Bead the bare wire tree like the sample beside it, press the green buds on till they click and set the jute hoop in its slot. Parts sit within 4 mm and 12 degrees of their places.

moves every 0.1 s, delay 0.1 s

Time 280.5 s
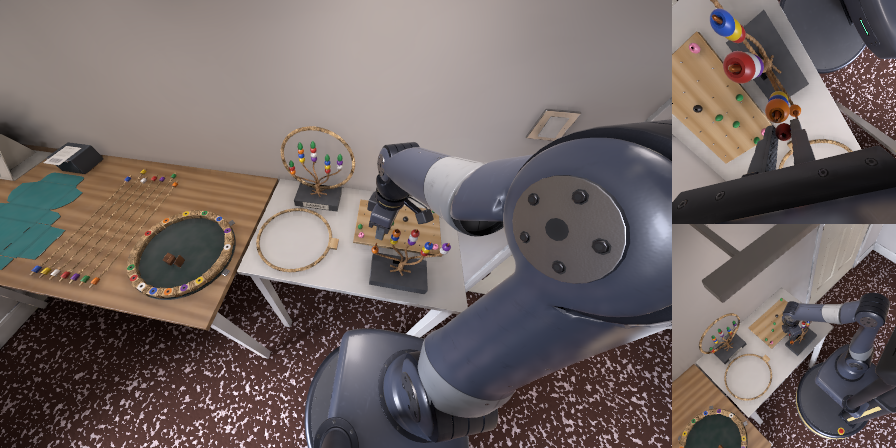C554 R530631341500600500454501411019e541526273

hold
hold
hold
R501499500
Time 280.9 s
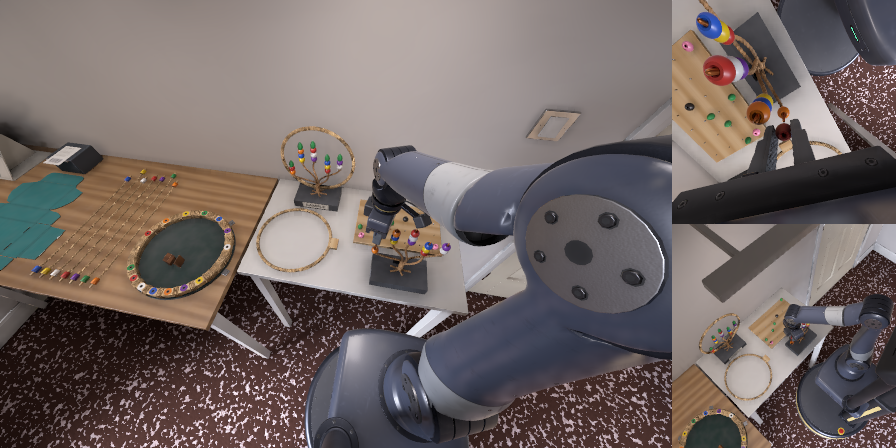C554 R528631338500600499457500410019e541526270

hold
R500503500
R500509500
R500513500
R500513500
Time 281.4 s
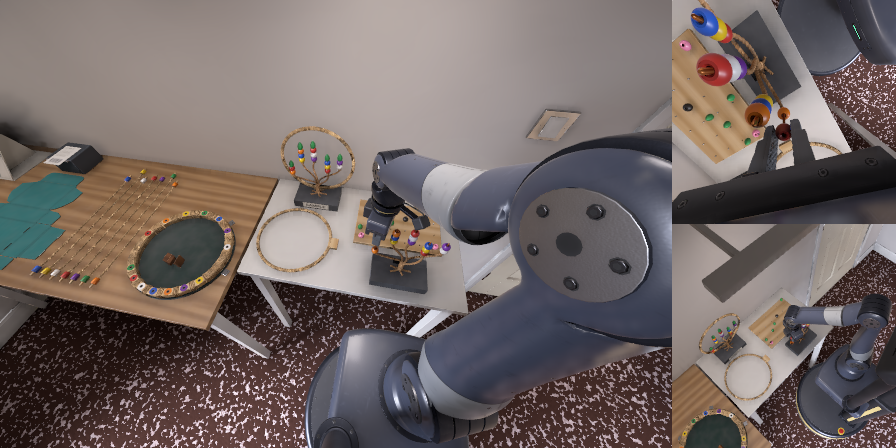C554 R528634338500600500456500410019e541526272

R500512499
R501511499
R501512500
R501514500
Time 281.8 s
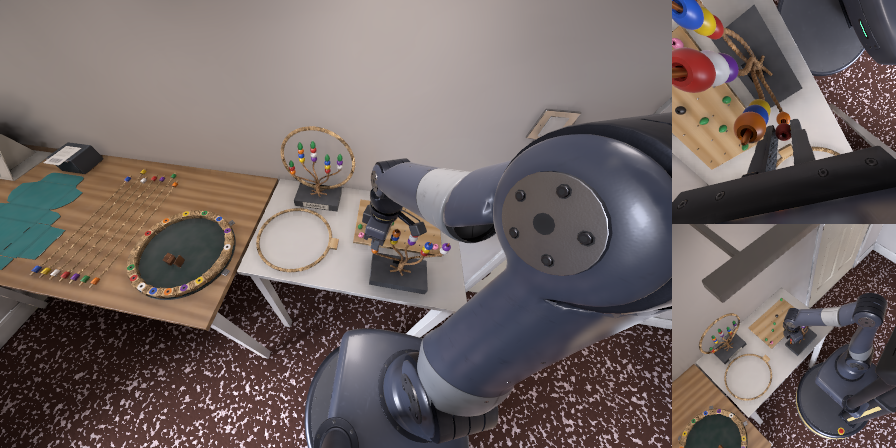C554 R528639338500600500457500410019e540527275

R501512499
hold
R500501500
hold
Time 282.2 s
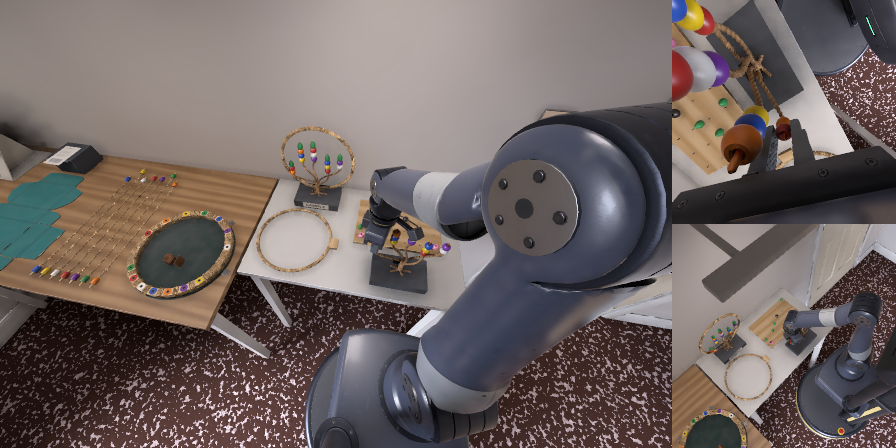C554 R528643338500600500456500410019e540528279

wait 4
R502500500
hold
hold
R501499500500500500513
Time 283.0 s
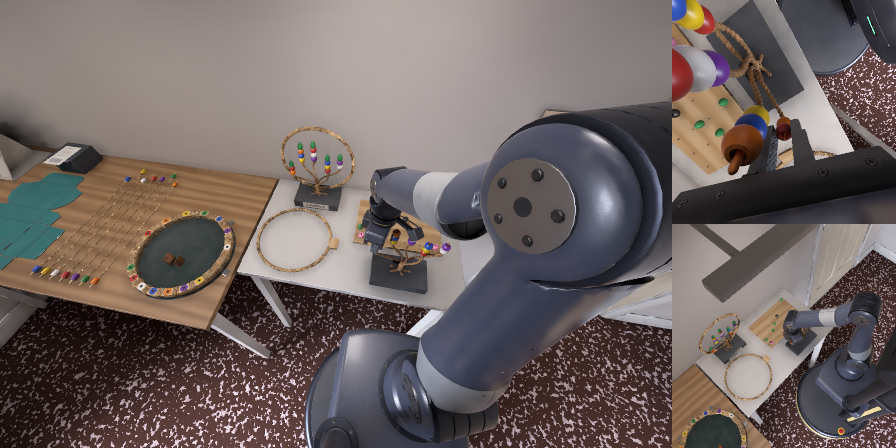C554 R528643339500600500456500410019e540528279

hold
hold
hold
R500498499
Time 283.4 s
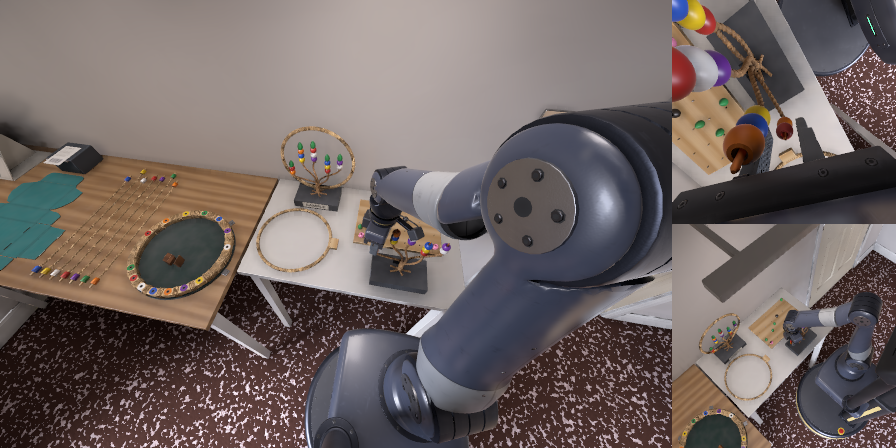C554 R528643339500600499457500410032e540528279

R500491499
R501482501
R506474509
R511474518500501500500
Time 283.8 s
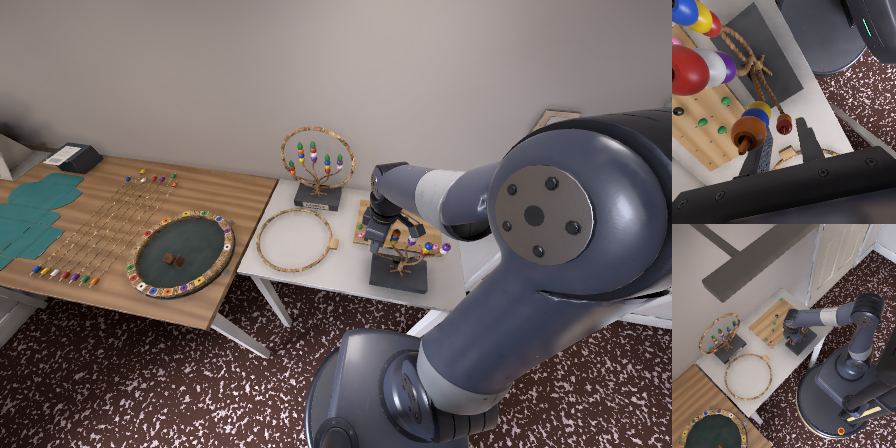C554 R528639339500600500457500410032e540527276

R518485529500503500500
R524500536500503500500
R526518533500503500500
R524532526500503500500
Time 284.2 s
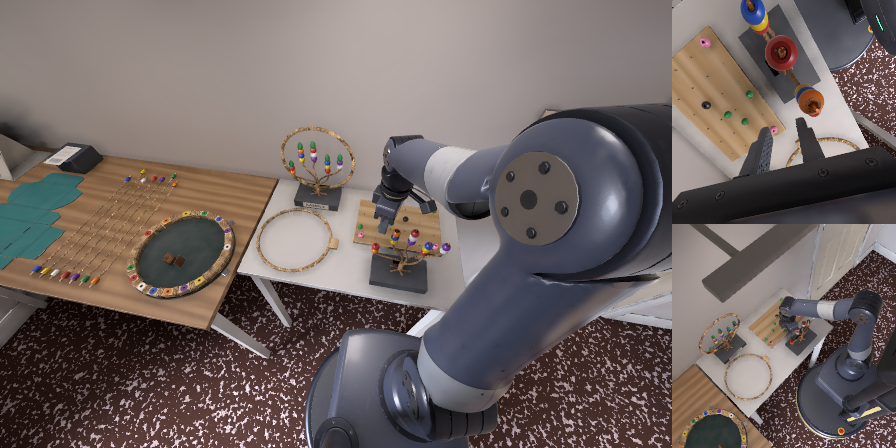C554 R535633351500600500454500411032e542528282

R521541517501502500500
R519545511501502500500
R517544507
R515540506
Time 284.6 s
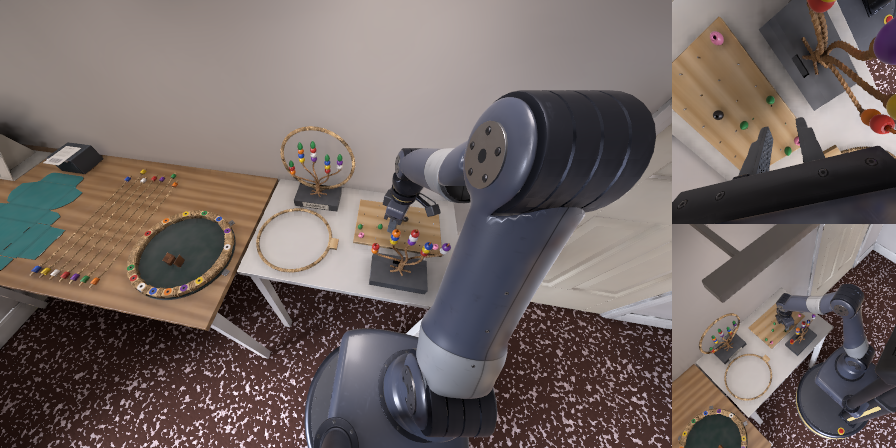C554 R544649360500600500450499413032e544534298

R511530505501501500500
R508520503
R504510501
hold
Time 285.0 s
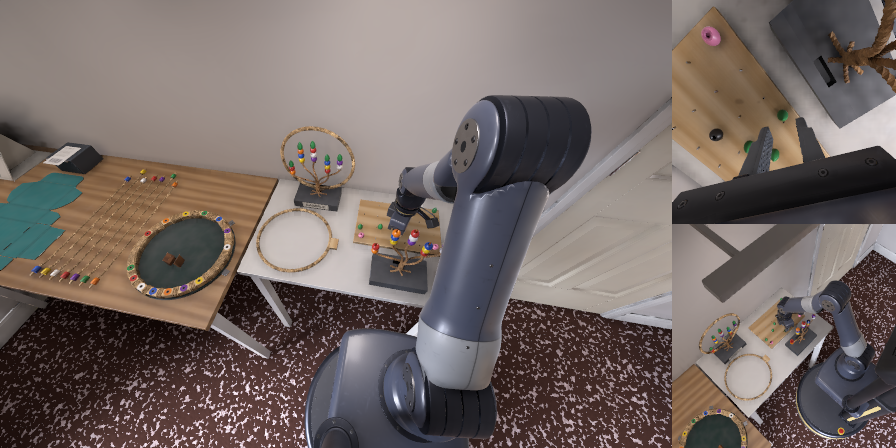C554 R549663362499600500449500414032e547541308

hold
hold
hold
R500506498
R499513498
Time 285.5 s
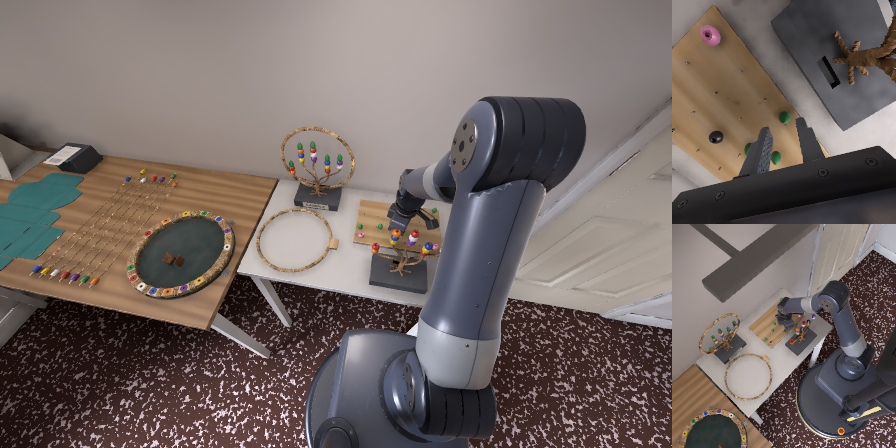C554 R550664362500600500449500414032e547541309

R499517499
R500518499
R501516499
R501513499
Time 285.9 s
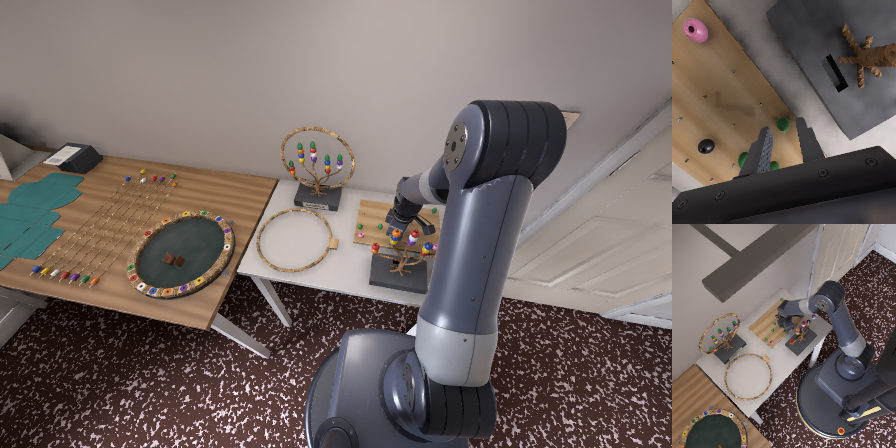C554 R549671362500600500449500414032e547544314

R500507499
hold
hold
R501499500500500500477
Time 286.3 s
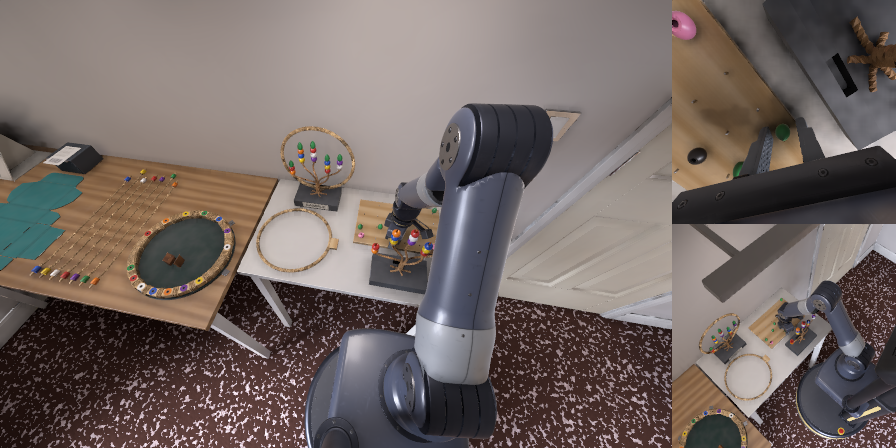C554 R549675362500600500449500414032e547546316

hold
hold
R500499499
hold
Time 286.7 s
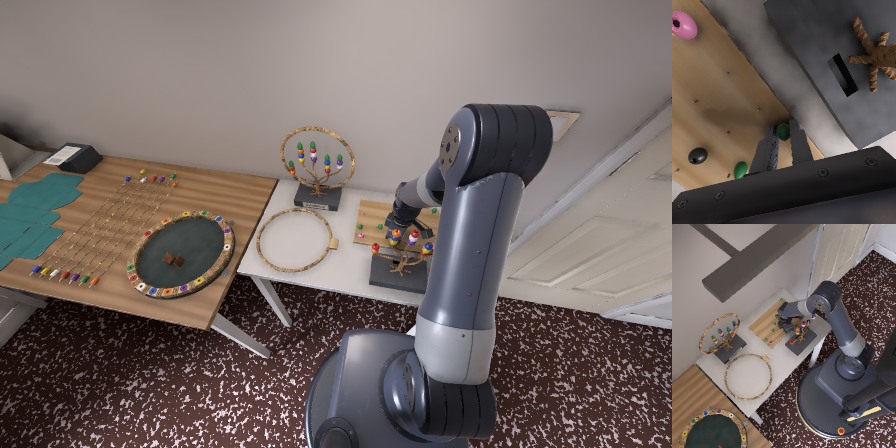C554 R550675362500600500449500414017e547546316

hold
R500490499
R500480500
R496469501
R490460502500499500500
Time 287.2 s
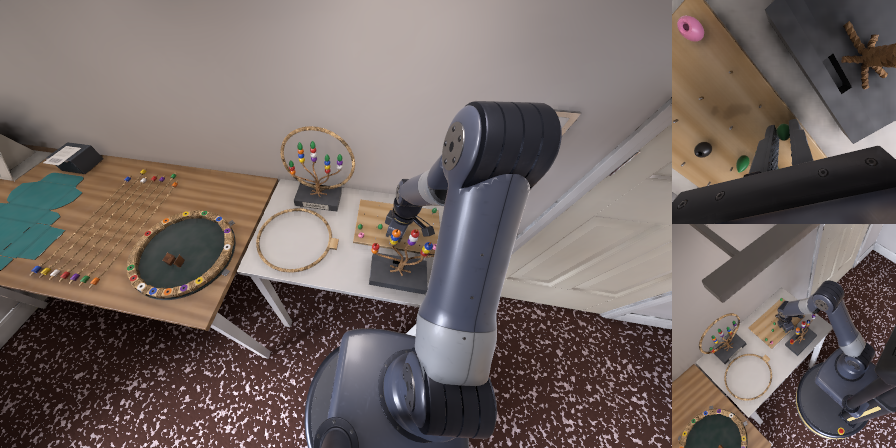C554 R549670362500600500449500414016e547544313

R485455501500498500500
R482454499500498500500
R480456492499498500500
R479458484500498500500
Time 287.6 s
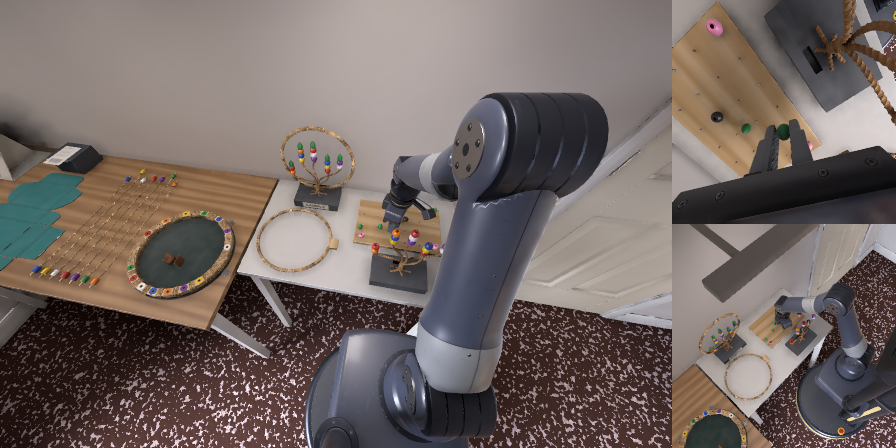C554 R543652363500600500451500413016e544536301

R478464475500497500500
R479470467
R481478463499498501500
R484484462499498501500
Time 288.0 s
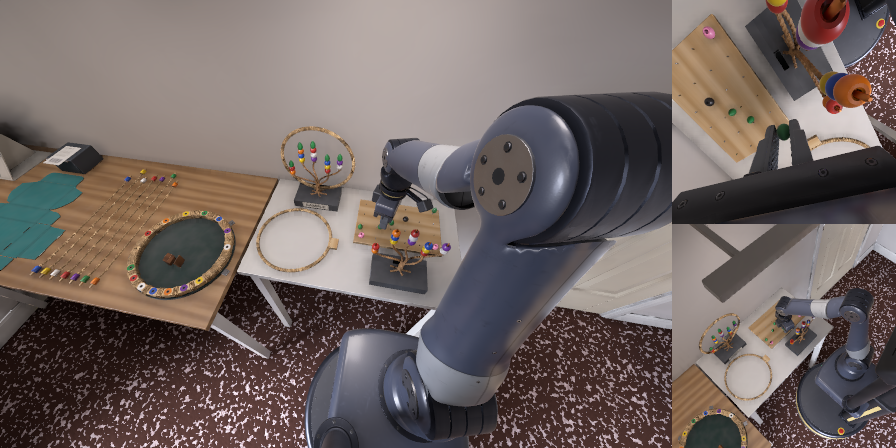C554 R534636352501600500454501411016e541529284

R488490469500498500500
R493494479
R497497489
hold
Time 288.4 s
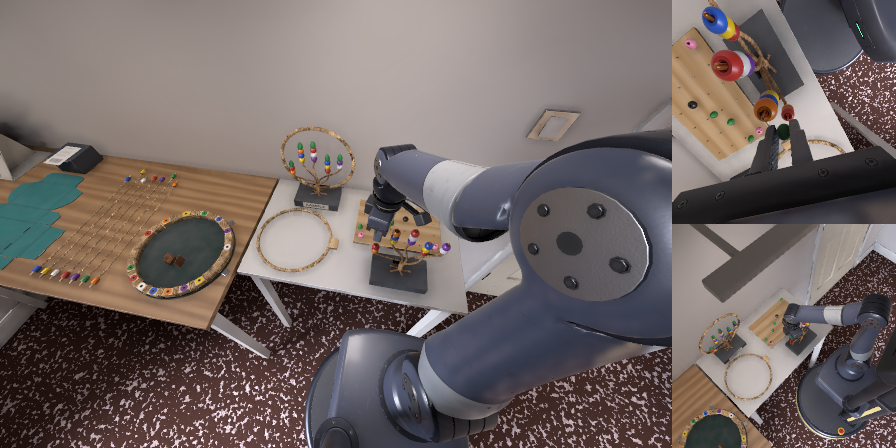C554 R528631339500600501457501410016e541526271

hold
hold
hold
R500506500
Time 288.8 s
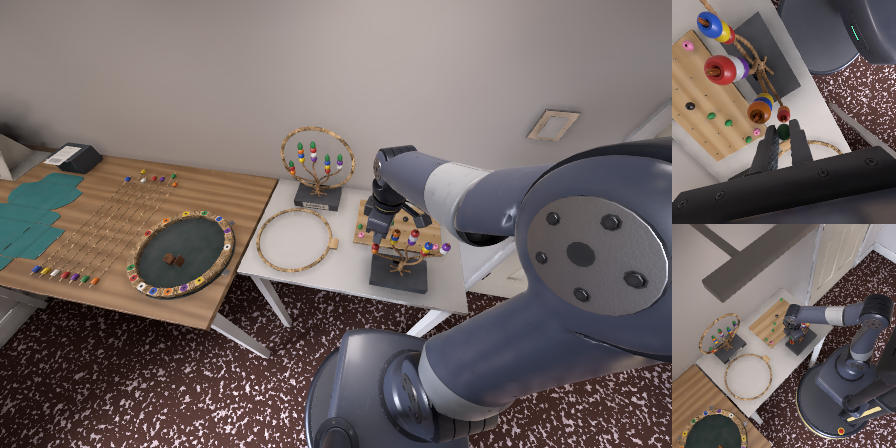C554 R528631338500600500457500410016e542526270

R500513500
R500515500
R501513500
R501511500
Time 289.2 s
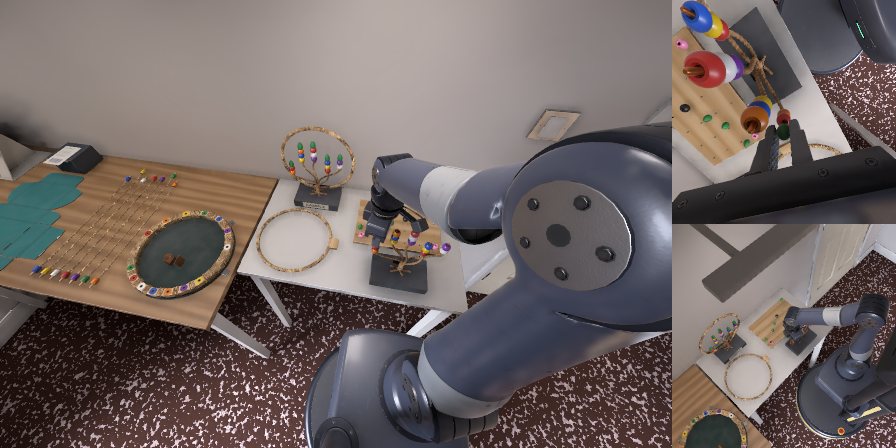C554 R528636339500600500457500410016e541526273

R501509499
R500508499
R501507500
R501506500
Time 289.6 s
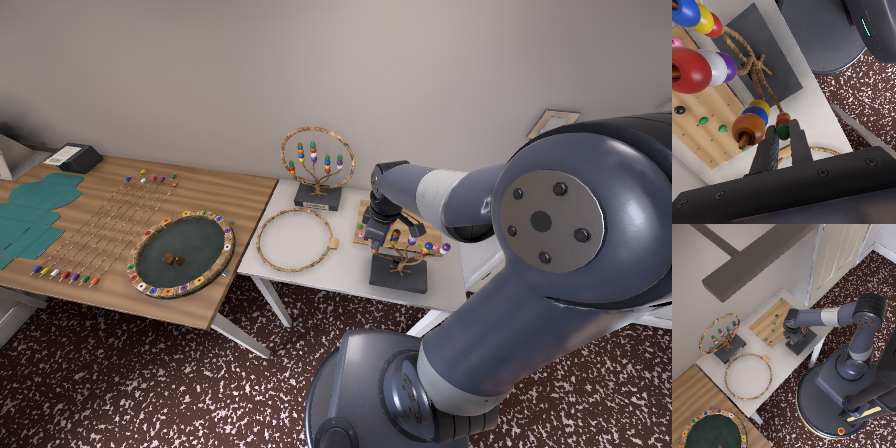C554 R528639339500600500457500410016e540527276

hold
hold
R501504500
R501502500
R501500500
R501498500
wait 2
R501497500500500500516
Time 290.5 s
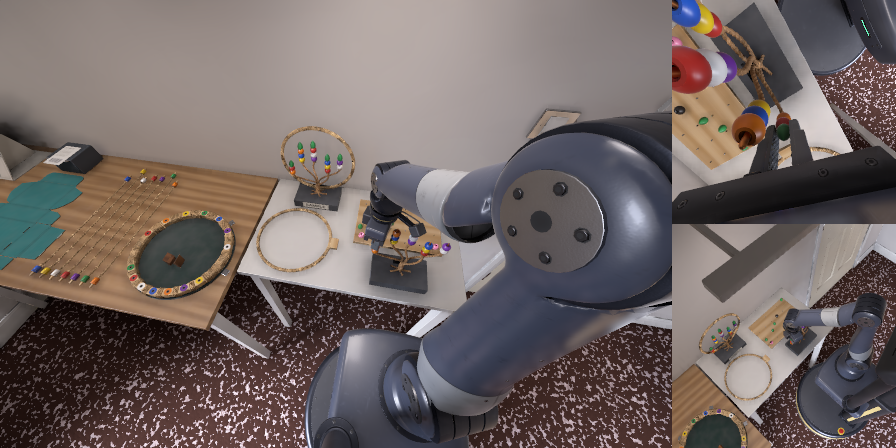C554 R528639339500600500457500410016e540527276

hold
hold
hold
hold
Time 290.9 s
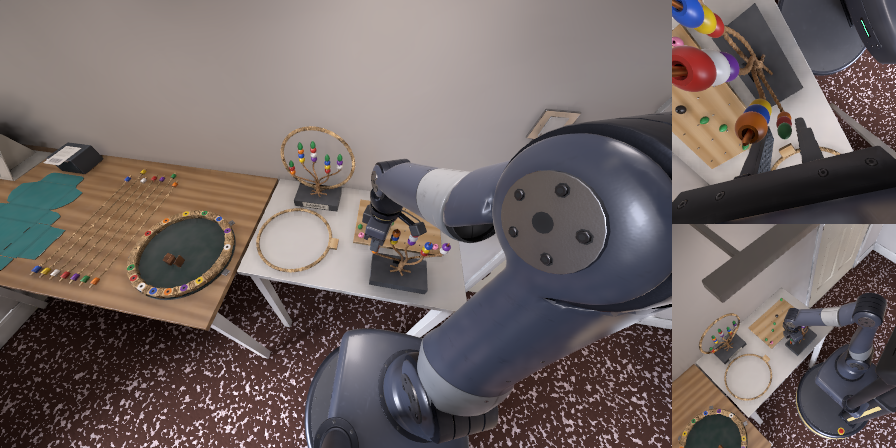C554 R528639339500600500457500410032e540527276

hold
R500495499
R500485499
R502478505500499500500
R506477515500498500500
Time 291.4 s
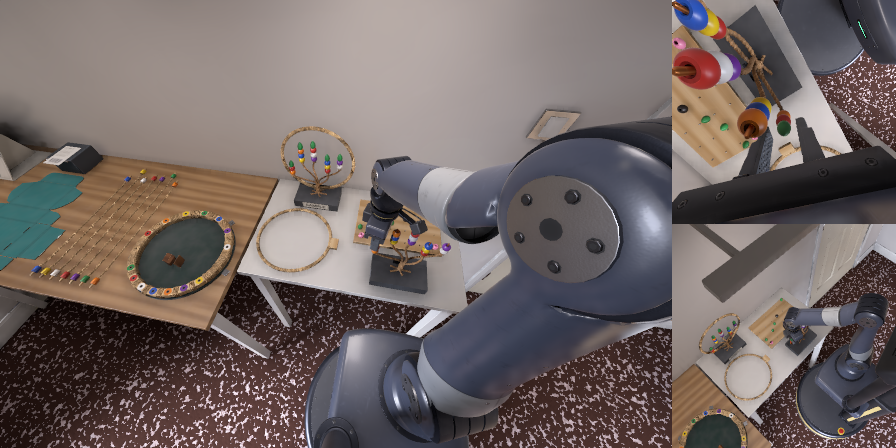C554 R528636338500600500457500410032e541526273

R509488527500498500500
R512509537500497500500
R513526541500497500500
R513534539500498500500
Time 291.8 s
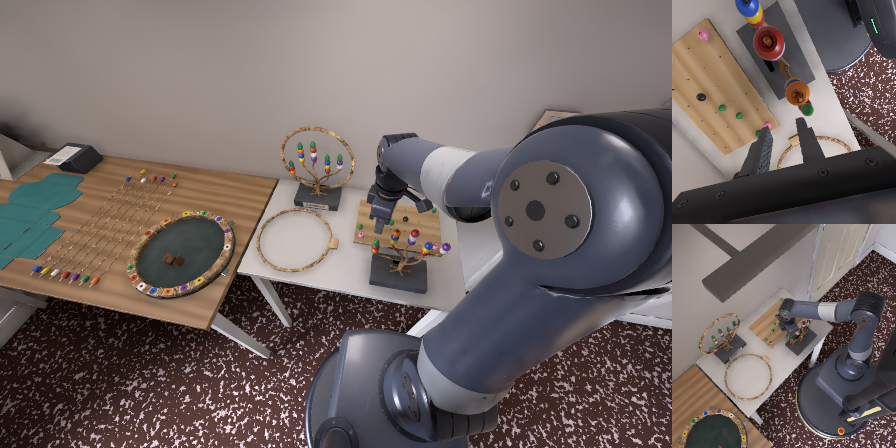C554 R531632350500600500460500408032e541528280

R512538536500498500500
R511541533501498500500
R510541531501498500500
R510539529
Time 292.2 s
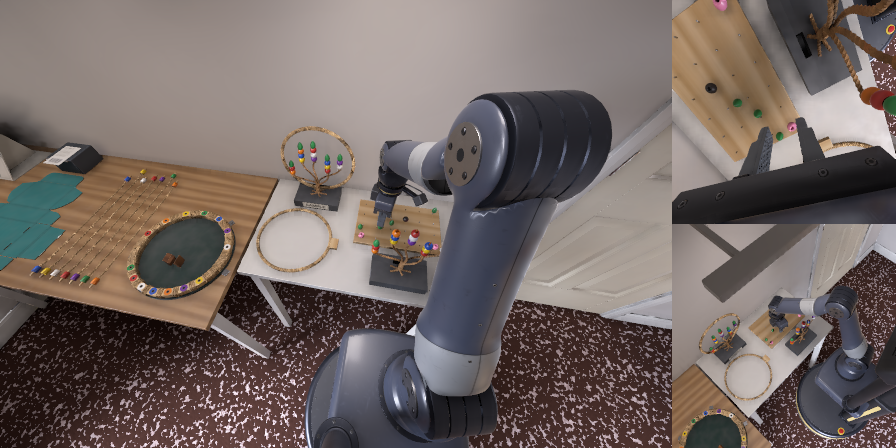C554 R536648366500600499463499407032e541537302

R509534525501499500500
R506525518
R503513510
R502505503
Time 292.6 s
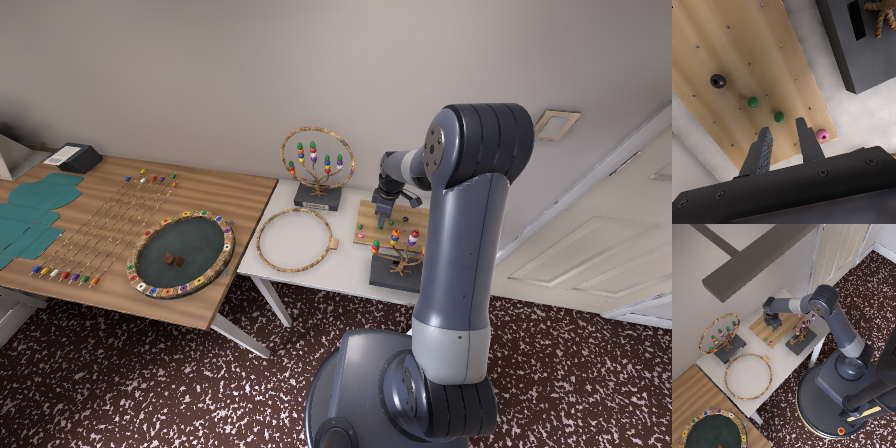C554 R539662377500600499465499406032e542547316

hold
hold
hold
hold
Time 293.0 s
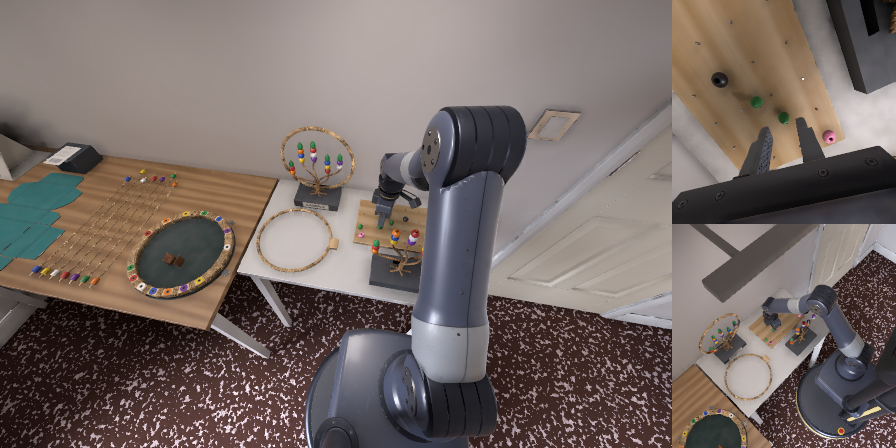C554 R540664378500600500465500407032e542548318

R500506499
R499513499
R499517499
R500517499
R501515499
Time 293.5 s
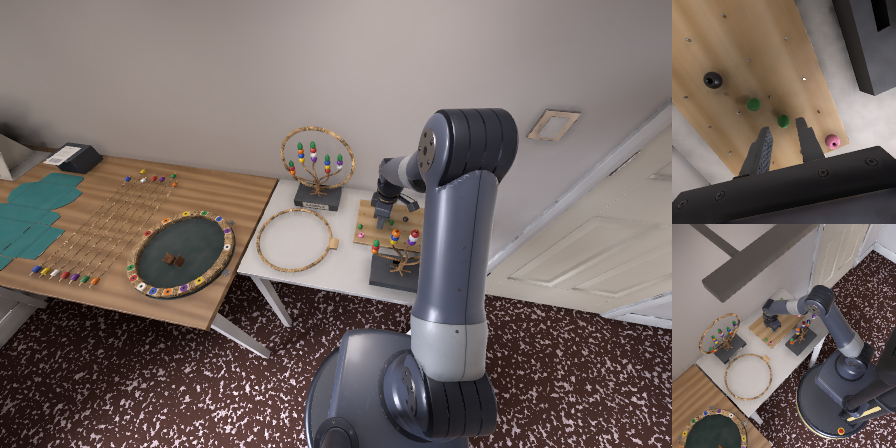C554 R539669378500600500464500407032e541550320

R501512499
R500507499
R500502499
hold
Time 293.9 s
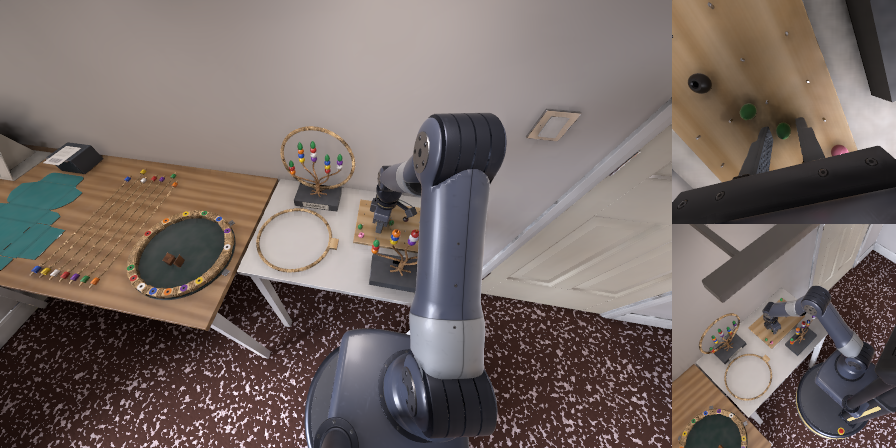C554 R540674378500600500464500407032e541553323

R501499499500500500477
hold
hold
hold
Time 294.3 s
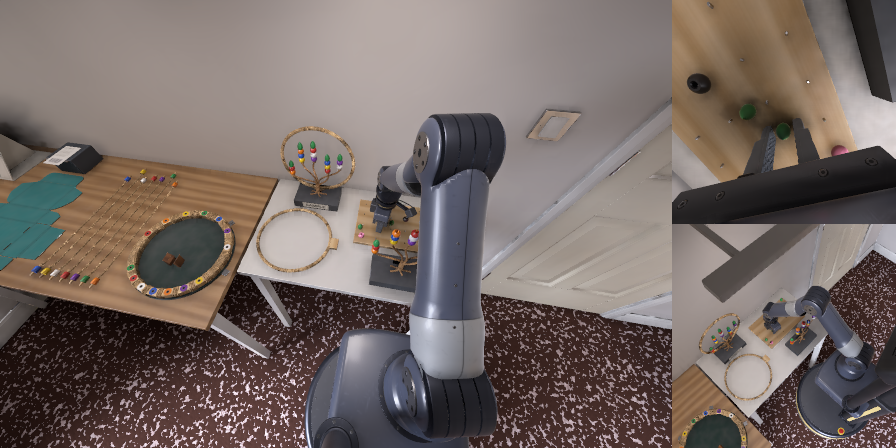C554 R540674378500600500465500407021e541553323

hold
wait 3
R500490499
R501478498
R506468490
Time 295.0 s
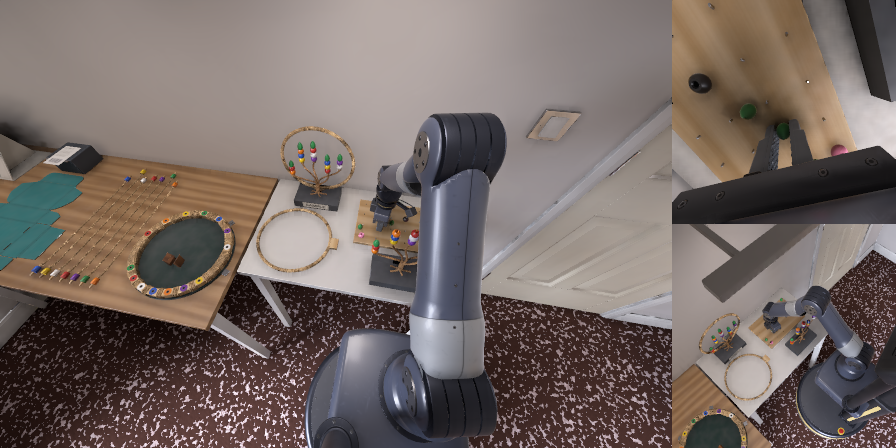C554 R540673378500600500465500407016e541552322

R511462481
R515459475500501500500
R517459471
R519460469500501500500
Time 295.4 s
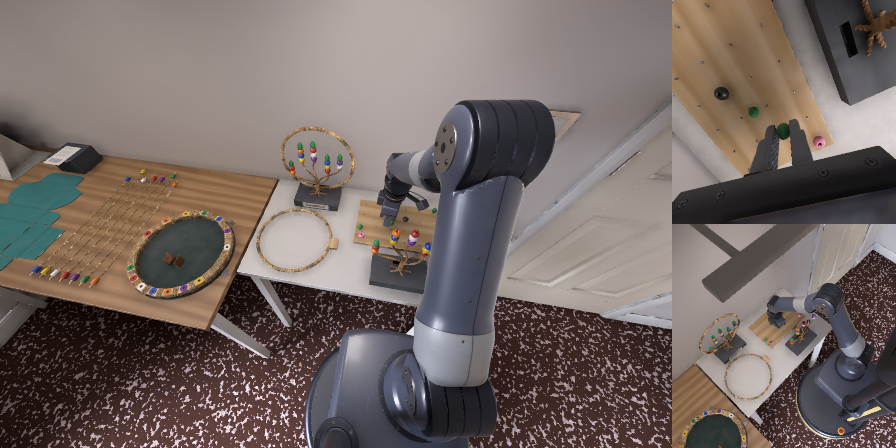C554 R544657371500600500464500407016e544542310

R519461469
R518461469499501500500
R518461469499501500500
R518461468499502500500
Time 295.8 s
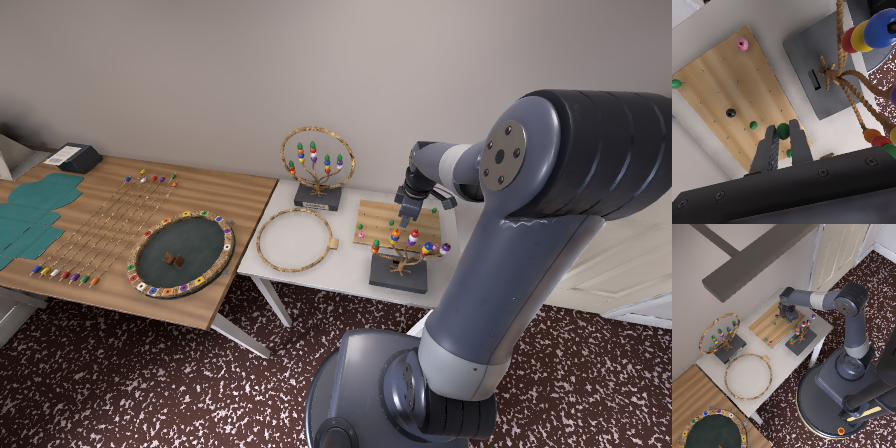C554 R552640358500600500463500407016e546531291

R516463466
R513468463500502500500
R509474462500503500500
R504484468499503500500
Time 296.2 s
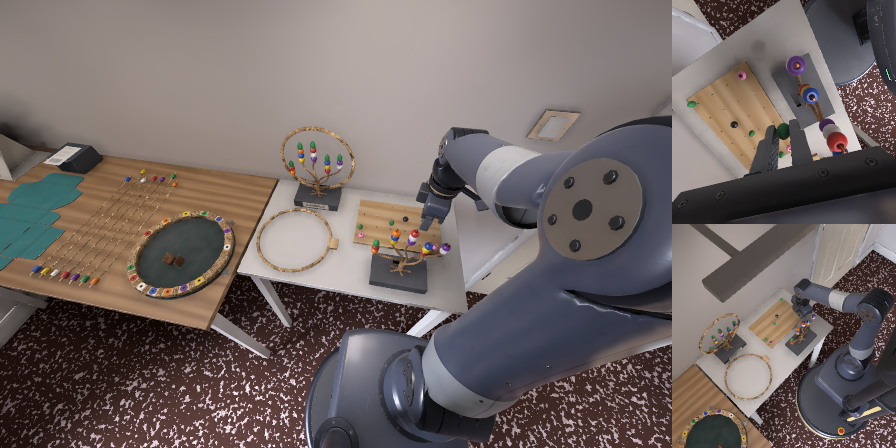C554 R558625343500600501460500408016e546526270

R501492477499503500500
R500498489
hold
R500500500
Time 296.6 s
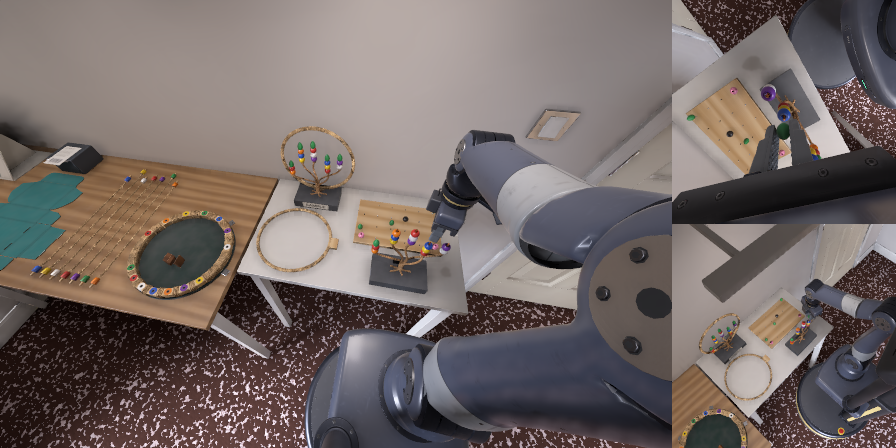C554 R559620333500600500456500410016e544525259

hold
R500501500
R500506500
R500512500
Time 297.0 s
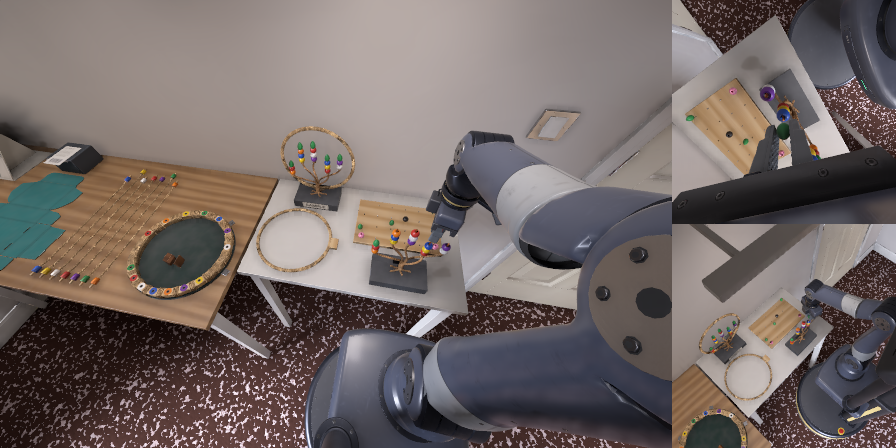C554 R559621333500600500457500410016e544525259

R500514500
R500513500
R500511500
R501510500
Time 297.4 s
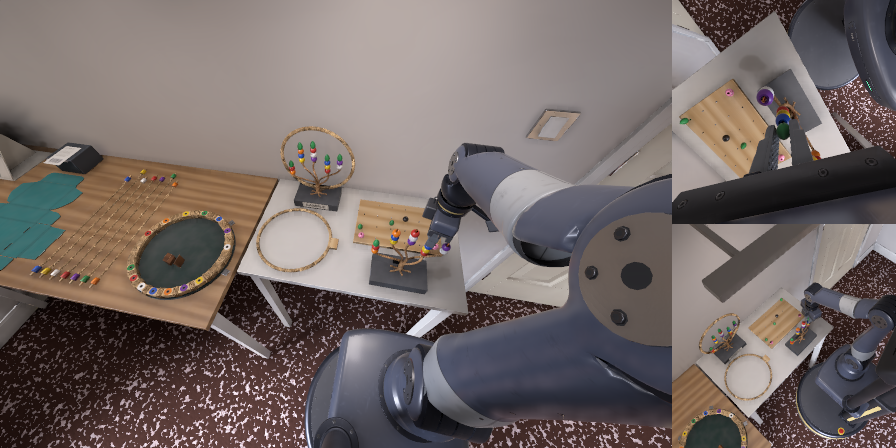C554 R559627333500600500457500410016e545525262

R501509499
R500507499
R500507500
hold
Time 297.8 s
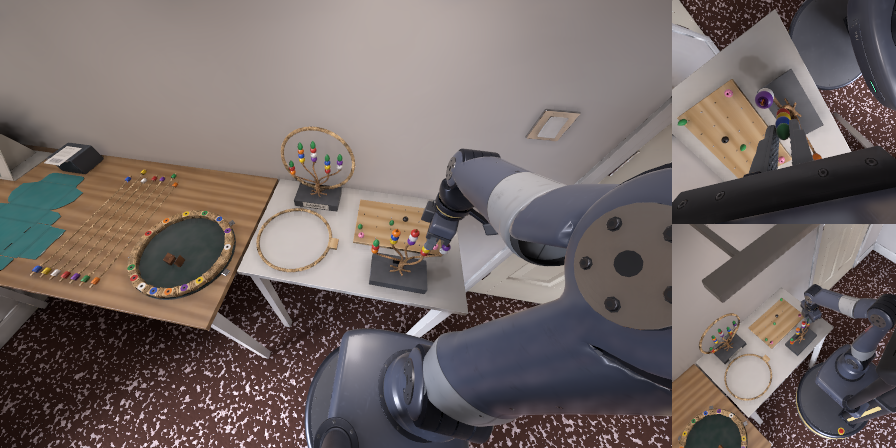C554 R559629333500600500457500410017e545525264

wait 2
R500504500
R500501500
R500499500
R500498500
R500497500
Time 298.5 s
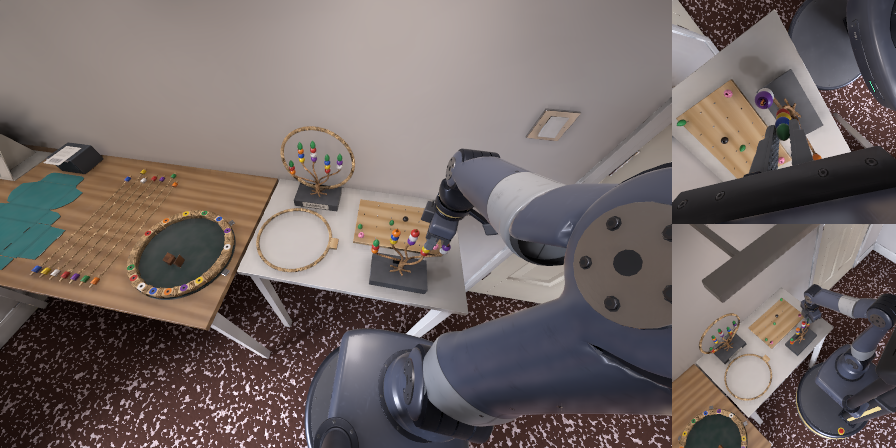C554 R559629333500600500457499410016e545525264

hold
hold
R500497500500500500516
hold
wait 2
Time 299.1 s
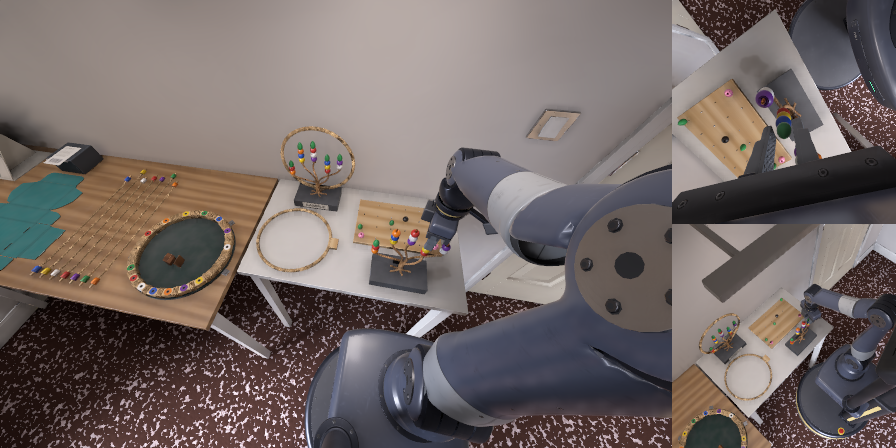C554 R559628333500600500457500410029e545525264

R501495499
R501484499
R502477507500502500500
R504477520500505500500
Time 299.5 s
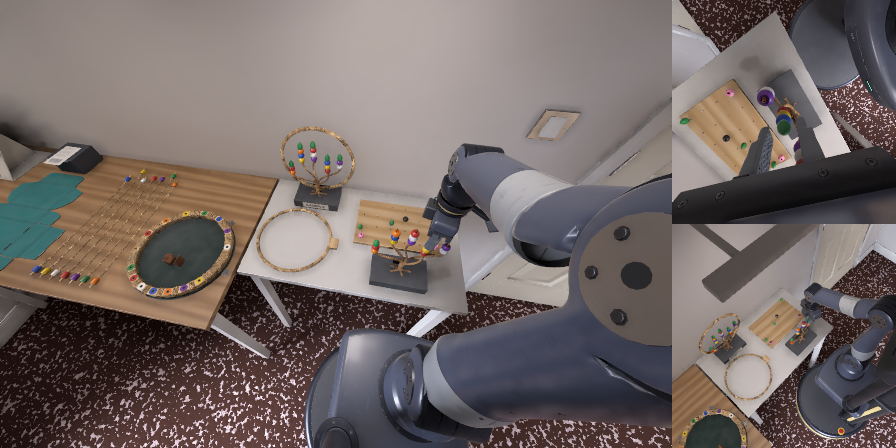C554 R559625333500600500457500410032e545525262

R504487534500508500500
R504505544500511500500
R501521548500514500500
R497532545500515500500
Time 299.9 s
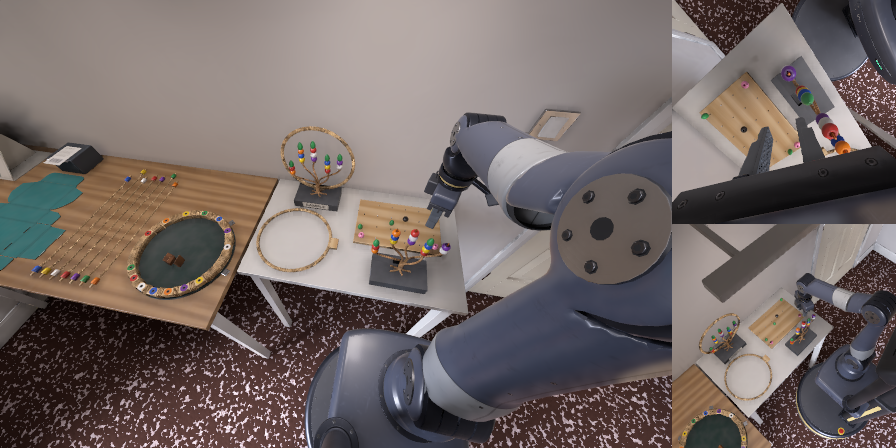C554 R560620346500600500446500416032e547526272

R493539539501514500500
R491543533501513500500
R489545530501513500500
R488546530501513500500
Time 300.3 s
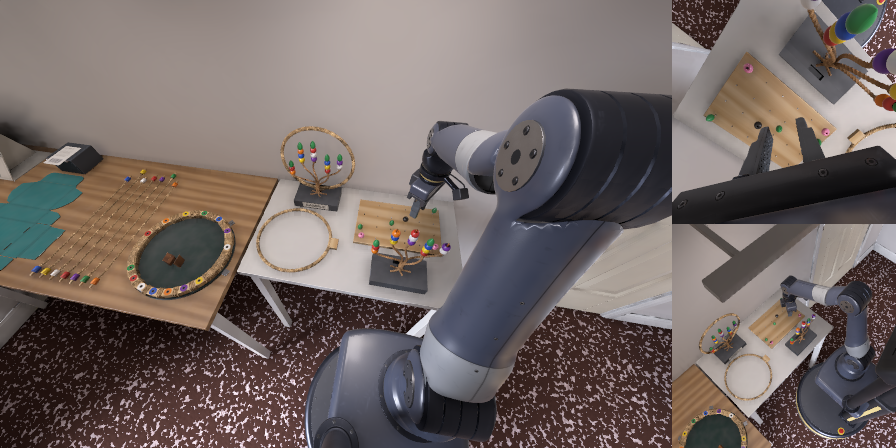C554 R558636364500600499430499429032e549533294

R488546528501513500500
R489544526500513500500
R490538523500511500500
R493527517501507500500
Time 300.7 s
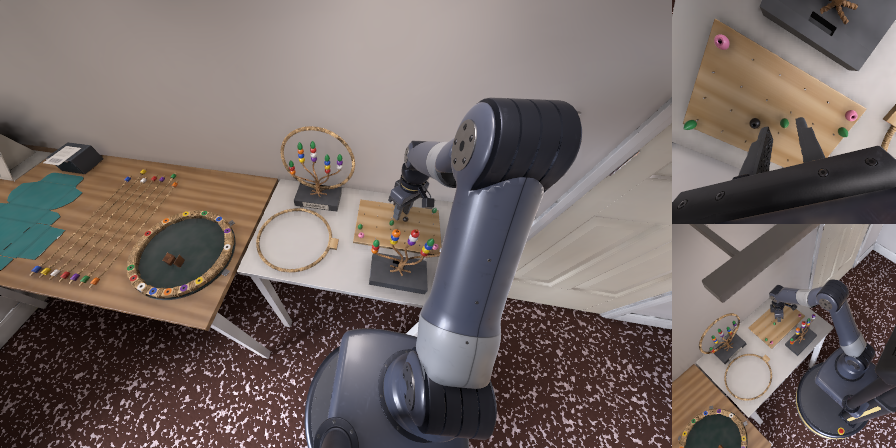C554 R553656377500600499417499444032e548544313

R496516509501504500500
R499506503501502500500
hold
hold
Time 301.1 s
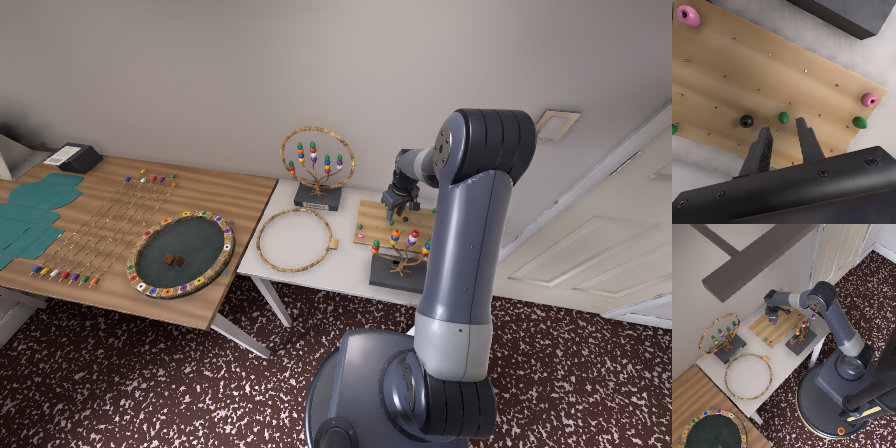C554 R550664382500600500413500451032e547550320

hold
hold
R500506499
R500513499
R500517499
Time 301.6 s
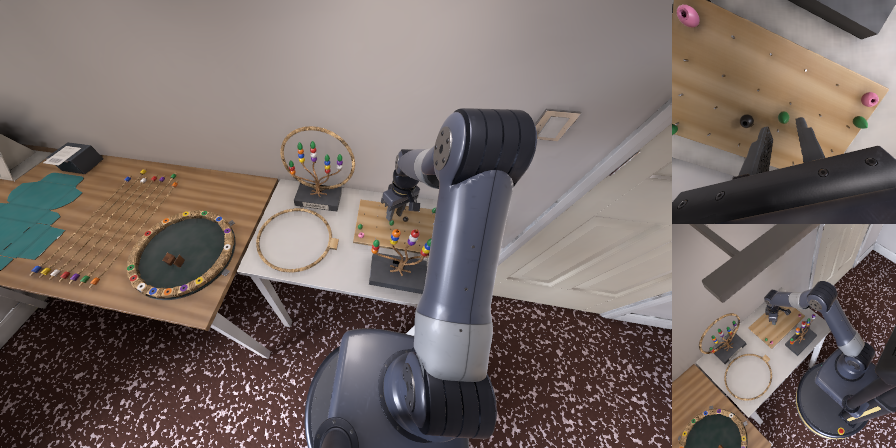C554 R550665382500600500413500451032e547550320

R500517499
R500516499
R500513499
hold
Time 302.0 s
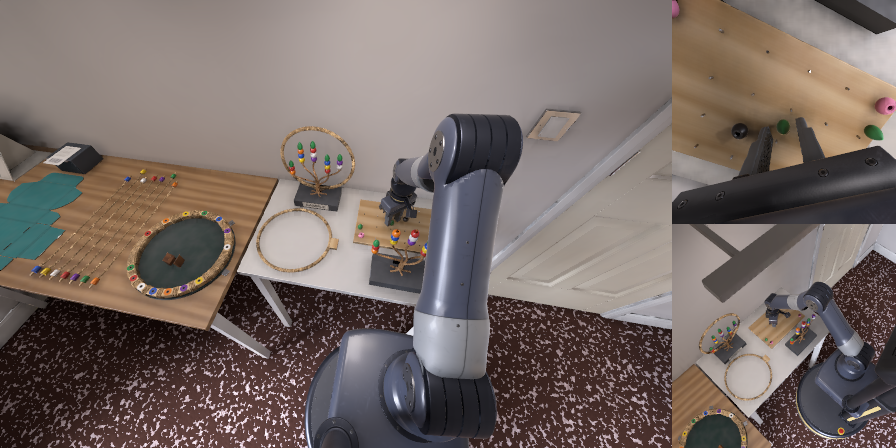C554 R550672382500600500413500451032e547554324

R501501499
R501499499500500500477
hold
R500499499
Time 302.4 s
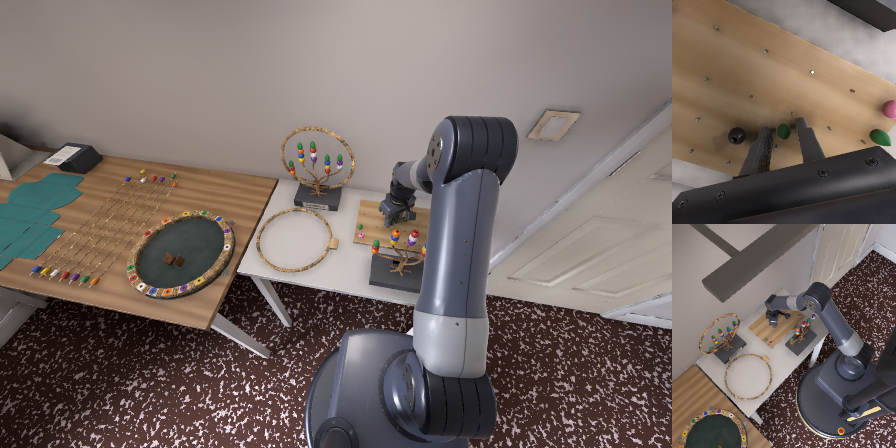C554 R550674382500600500413500451031e547555325

hold
hold
hold
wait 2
R500489499
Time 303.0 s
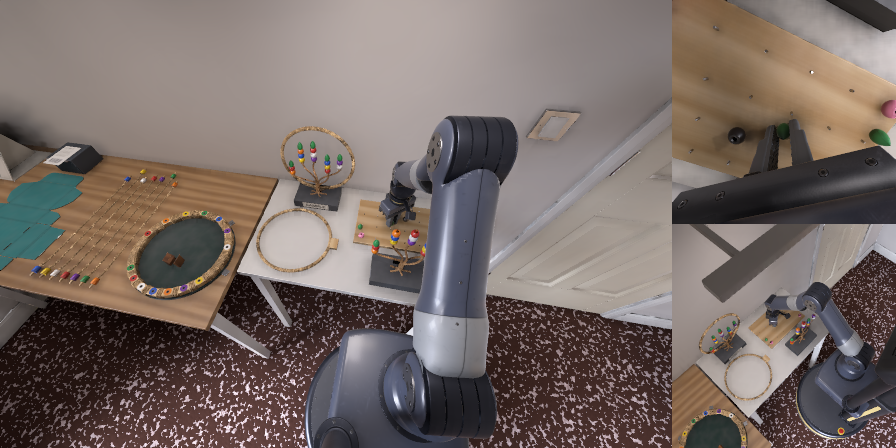C554 R550674382500600500413500451016e547555325

R501477497
R506466488500496500500
R512461477500492500500
R515458470500489500500
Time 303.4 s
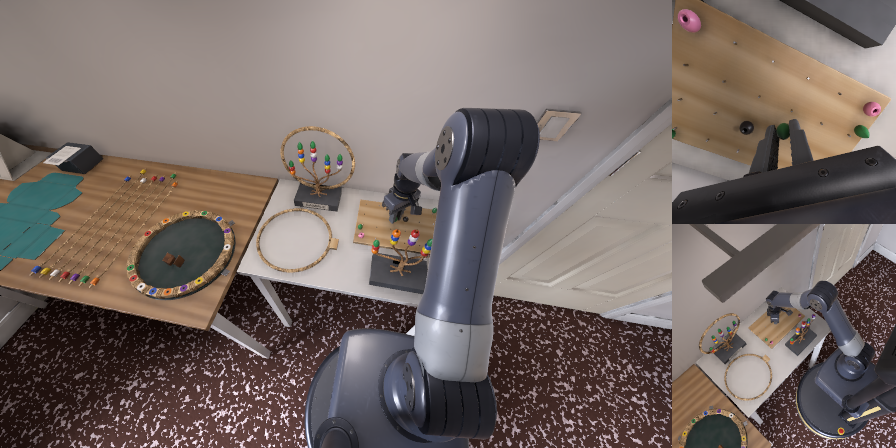C554 R552663379500600500415500447016e548550319

R517459466500488500500
R518459465500487500500
R518459464499487500500
R517459465499488500500
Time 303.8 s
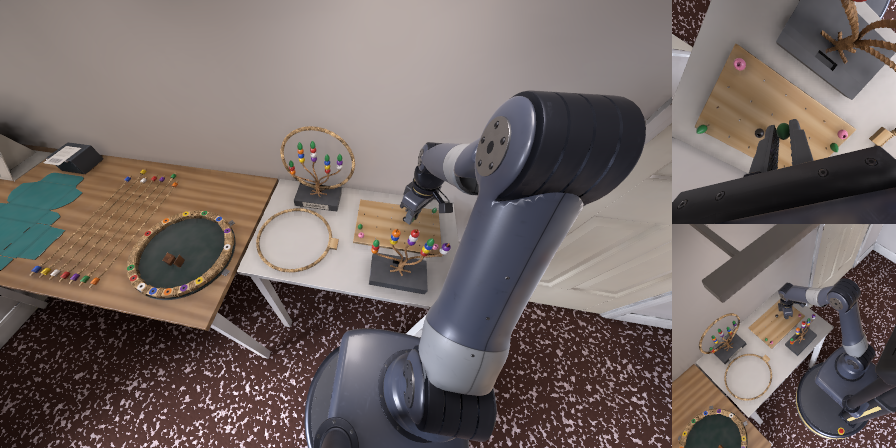C554 R559646364500600501426500432016e550537302

R517460465499488500500
R517460463500487500500
R516462462500487500500
R513467459499487500500
